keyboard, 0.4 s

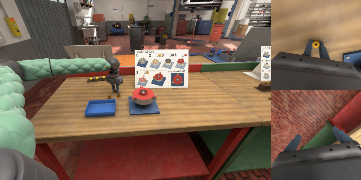R 787 279 141, 0 100 0, -86 0 51, 110. L -148 487 758, 0 100 0, 92 0 -40, 23. Head 31 32. Camera 503, 0 54 84, 100 0 0

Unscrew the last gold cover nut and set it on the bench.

R> s1 L> z13
